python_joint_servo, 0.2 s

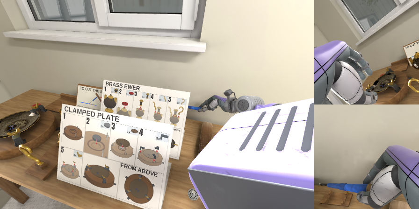R joints -20 50 49 93 74 -35 48, 379 -614 148, 65 36 -67, 46 -89 -2, 7, tips 16 31 124, 15 62 125, 7 45 62, -10 43 56. L joints 59 65 -23 112 74 -39 3, 567 239 333, 50 -29 -82, -70 41 -58, 33, tips 15 -23 124, 24 -70 125, 6 -71 125, -10 -40 66. Torso joints 462. Base. Head -45 35. Camera 134 -62 566, 58 -58 -57, -71 -71 0
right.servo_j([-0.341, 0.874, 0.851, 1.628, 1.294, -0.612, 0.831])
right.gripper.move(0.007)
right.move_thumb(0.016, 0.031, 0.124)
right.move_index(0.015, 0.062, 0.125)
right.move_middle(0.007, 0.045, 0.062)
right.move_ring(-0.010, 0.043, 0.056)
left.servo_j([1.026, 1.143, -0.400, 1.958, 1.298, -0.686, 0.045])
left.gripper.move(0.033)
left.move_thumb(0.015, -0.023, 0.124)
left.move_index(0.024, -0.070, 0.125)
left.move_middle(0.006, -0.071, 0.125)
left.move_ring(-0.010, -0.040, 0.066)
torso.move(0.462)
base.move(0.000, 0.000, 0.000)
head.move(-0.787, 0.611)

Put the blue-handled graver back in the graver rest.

right.servo_j([-0.260, 0.927, 0.736, 1.544, 1.273, -0.596, 0.881])
right.gripper.move(0.000)
right.move_thumb(0.021, 0.054, 0.116)
right.move_index(0.020, 0.040, 0.117)
right.move_middle(0.006, 0.045, 0.062)
left.servo_j([1.026, 1.143, -0.400, 1.958, 1.299, -0.686, 0.044])
left.move_thumb(0.014, -0.024, 0.124)
left.move_middle(0.006, -0.070, 0.125)
left.move_ring(-0.010, -0.040, 0.065)
head.move(-0.785, 0.612)
